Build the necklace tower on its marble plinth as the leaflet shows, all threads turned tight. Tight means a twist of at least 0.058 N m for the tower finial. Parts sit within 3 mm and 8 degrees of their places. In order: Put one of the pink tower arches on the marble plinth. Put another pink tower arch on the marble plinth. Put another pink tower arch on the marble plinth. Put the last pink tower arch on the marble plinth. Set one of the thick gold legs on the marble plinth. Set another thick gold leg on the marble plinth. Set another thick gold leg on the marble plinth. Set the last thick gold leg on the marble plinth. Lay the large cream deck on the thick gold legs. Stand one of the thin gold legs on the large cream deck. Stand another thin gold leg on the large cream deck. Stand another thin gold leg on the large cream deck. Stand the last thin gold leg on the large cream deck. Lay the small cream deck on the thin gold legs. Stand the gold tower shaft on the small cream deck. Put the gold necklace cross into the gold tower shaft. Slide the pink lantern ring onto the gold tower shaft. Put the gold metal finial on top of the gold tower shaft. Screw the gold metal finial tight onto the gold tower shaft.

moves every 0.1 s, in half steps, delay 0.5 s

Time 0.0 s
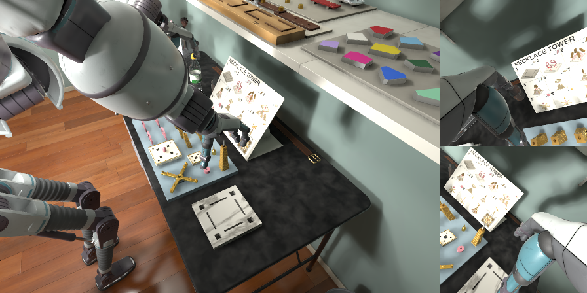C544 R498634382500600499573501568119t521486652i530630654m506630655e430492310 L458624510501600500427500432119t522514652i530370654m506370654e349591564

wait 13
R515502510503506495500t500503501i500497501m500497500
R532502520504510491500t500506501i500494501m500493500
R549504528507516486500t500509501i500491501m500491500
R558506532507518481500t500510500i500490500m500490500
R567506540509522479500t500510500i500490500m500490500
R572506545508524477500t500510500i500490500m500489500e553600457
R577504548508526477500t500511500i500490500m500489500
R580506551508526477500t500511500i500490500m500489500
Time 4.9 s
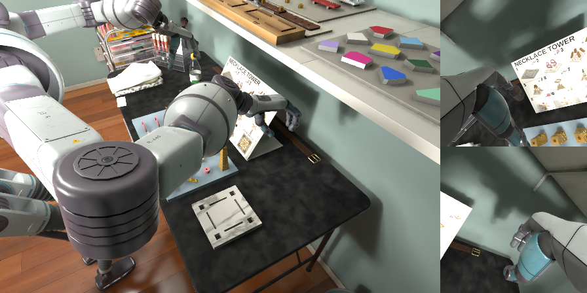C544 R544636410539592501590461520044t521526653i530591654m506591654e464568296 L458624510501600500427500432119t522514652i530370654m506370654e349591564

hold
Re499514498
hold
hold
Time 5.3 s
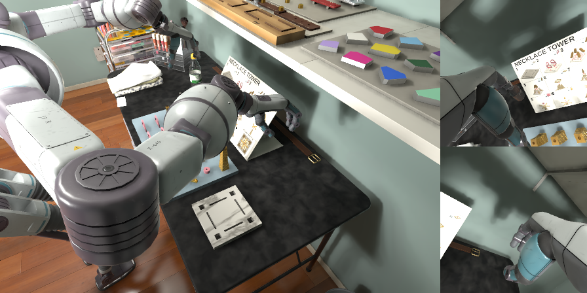C544 R544637409539592501590461520044t521526653i530591654m506591654e463572296 L458624510501600500427500432119t522514652i530370654m506370654e349591564

hold
hold
hold
hold
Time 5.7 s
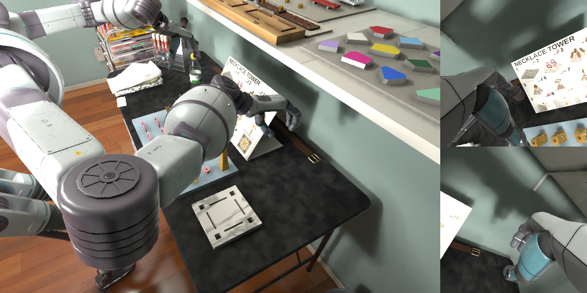C544 R544637409539592500590461520044t521526653i530591654m506591654e463573296 L458624510501600500427500432119t522514652i530370654m506370654e349591564

hold
hold
Re500512500 Le499500498
hold
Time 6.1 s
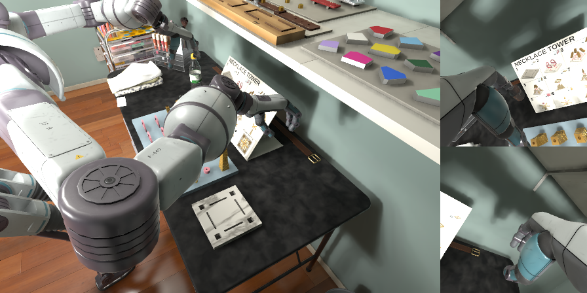C544 R544636410539592501590461520044t521526653i530591654m506591654e463574295 L458624510501600500427500432119t522514652i530370654m506370654e349591564

hold
hold
hold
hold
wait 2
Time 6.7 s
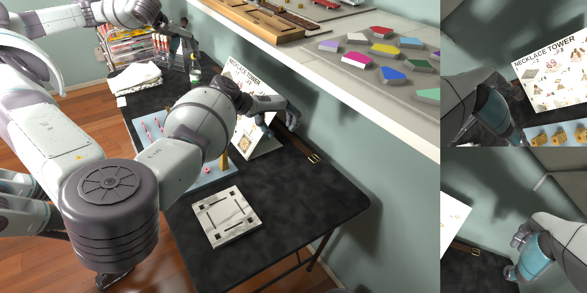C544 R544636410539592501590461520044t521526653i530591654m506591654e463575295 L458624510501600500427500432119t522514652i530370654m506370654e349591564

hold
hold
hold
hold
hold
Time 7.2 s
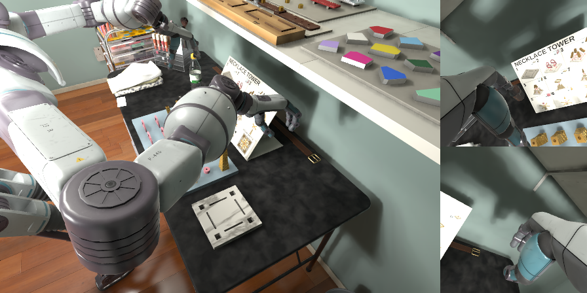C544 R544636410539592501590461520044t521526653i530591654m506591654e463575295 L458624510501600500427500432119t522514652i530370654m506370654e349591564

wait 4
Re501506502
hold
hold
hold
Re502504501
hold
hold
Re502502501
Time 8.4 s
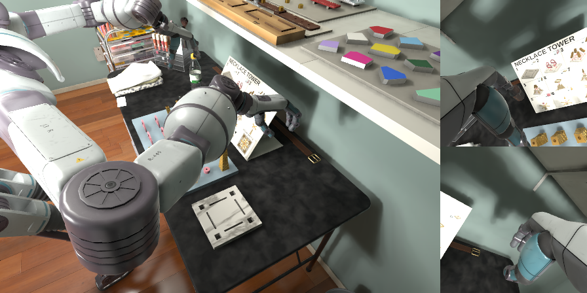C544 R544636410540592501590461520044t521526653i530591654m506591654e463576295 L458624510501600500427500432119t522514652i530370654m506370654e349591564

Re501506502
hold
hold
Re502502501
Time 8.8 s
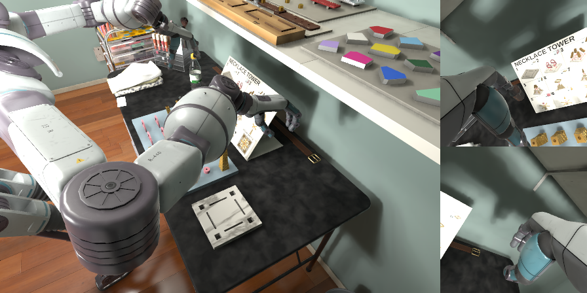C544 R544636410539592501590461520044t521526653i530591654m506591654e463576295 L458624510501600500427500432119t522514652i530370654m506370654e349591564

Re502502501
Re502502501
Re502502501
Re502502501
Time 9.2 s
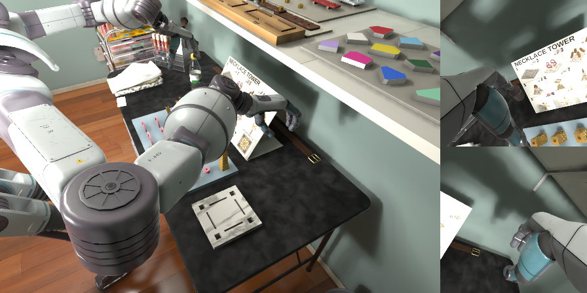C544 R544636410540592501590461520044t521526653i530591654m506591654e463576295 L458624510501600500427500432119t522514652i530370654m506370654e349591564

Re502502501
Re502502501
Re502502501
Re502502501
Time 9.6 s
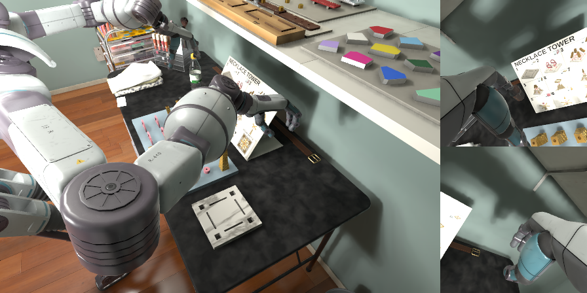C544 R544636410539592501590461520044t521526653i530591654m506591654e463576295 L458624510501600500427500432119t522514652i530370654m506370654e349591564

Re502502501
Re502502501
Re502502501
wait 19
Re502502501
Re502502501
Re502502501
Re502502501
Re502502501
Re502502501
Re502502501
Re502502501
Re502502501
Re502502501
Re502502501
Re502502501
Re502502501
hold
hold
hold
hold
hold
hold
hold
hold
hold
hold
hold
hold
hold
hold
R500502500
hold
R500500500500502500500
hold
R500500500
Re498500501
Re498500501
Re500500500
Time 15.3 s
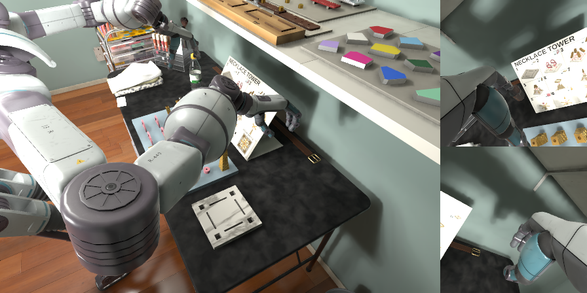C544 R544637410539592500590461519044t521526653i530591654m506591654e463576295 L458624510501600500427500432119t522514652i530370654m506370654e349591564

Re500500500
Re500500500
Re500500500
Re500500500
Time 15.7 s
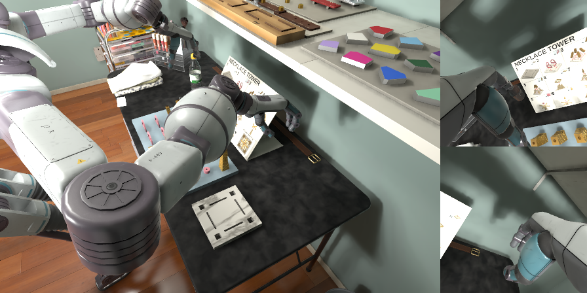C544 R544637410539592500590461519044t521526653i530591654m506591654e463576295 L458624510501600500427500432119t522514652i530370654m506370654e349591564

Re500500500
Re500500500
Re500500500
Re500500500
Re500500500
Re500500500
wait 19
Re500500500
Re500500500
Re500500500
Re500500500
Re500500500
Re500500500
Re500500500
Re500500500
Re500500500
Re500500500
Re500500500
Re500500500
Re500500500
Re500500500
hold
hold
hold
R501500502
R501500504 B499499500
R500500508 B498498500
R500500508 B497498499
R501500510 B496497499
R501500512500498500500 B496497499
R500500516 B495496500
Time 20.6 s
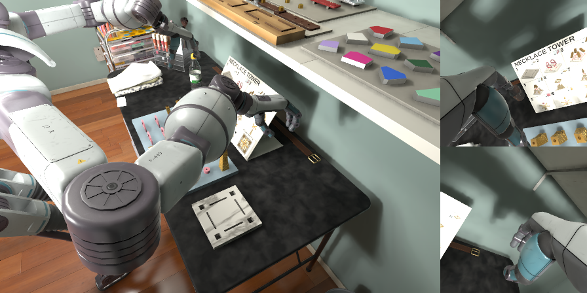C544 R544637410539592500590461519044t521526653i530591654m506591654e463576295 L458624510501600500427500432119t522514652i530370654m506370654e349591564

R501500518 B495496499
R501500520 B494495499
R503500520 B493494499
R502500522 B492494499
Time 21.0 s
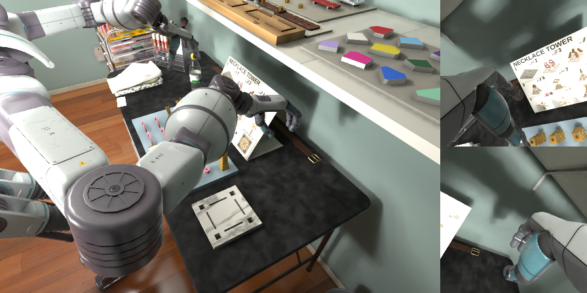C544 R544637410539592500590461519044t521526653i530591654m506591654e464577295 L458624508501600500427500432119t522514652i530370654m506370654e349591563

R502500524 B492493499
R501500527 B492493498
R502500531 B491492498
R504500530 B490492498
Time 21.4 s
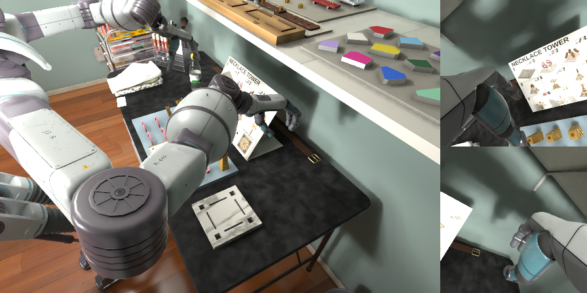C544 R544637410539592500590461519044t521526653i530591654m506591654e466579294 L458624505501600500427500432119t522514652i530370654m506370654e349591559

R503498532500498500500 B489492499
R501498535 B489491499
R502498537 B489491498
R504500538 B488490498
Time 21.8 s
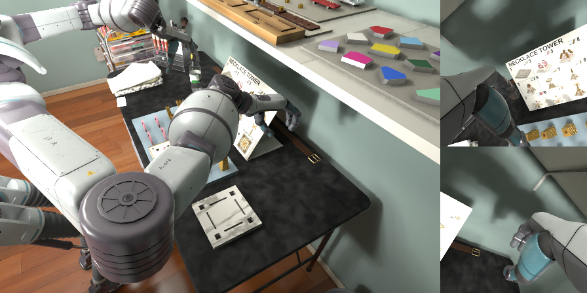C544 R544637410539592500590461519044t521526653i530591654m506591654e468581294 L458624500501600500426500432119t522514652i530370654m506370654e349591555

R506502538 B488490498
R502500539 B487490498
R502500539500498500500 B487490498
R503500541 B487489498
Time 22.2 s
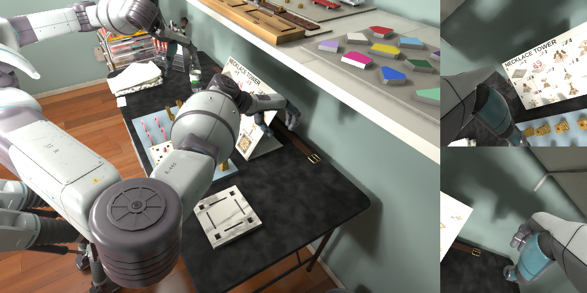C544 R544636411539592500590461520044t521526653i530591654m506591654e471583293 L457623494501600500426500433119t522514652i530370654m506370654e349591549

R503500543 B487489498
R504500545e521508538 B486489497
R504500545e521504538 B486488497
R504498545 B486488498
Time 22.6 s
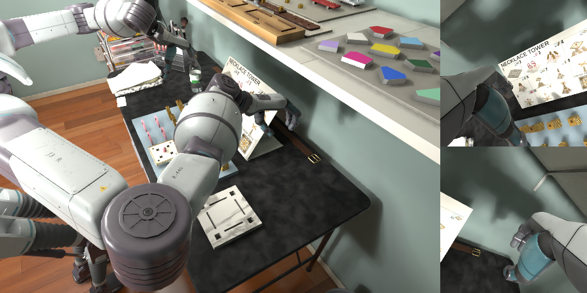C544 R544637411539592500590462519044t521526653i530591654m506591654e473585292 L457624486501600500426500433119t522514652i530370654m506370654e349591542

R502500545500498500500 B485488498
R504500546 B485488498
R504500545 B485488497
R504500545 B486488498
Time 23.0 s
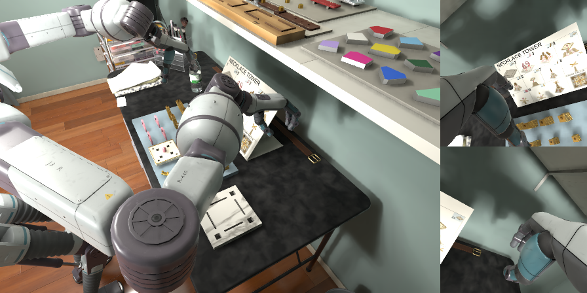C544 R544637411539592500590462519044t521526653i530591654m506591654e475587292 L457624480500600500425500434119t522514652i530370654m506370654e349591537

R504500545 B485488497
R502500547502498499500 B485488498
R504500546 B485489497
R504500545e514500538 B486489498
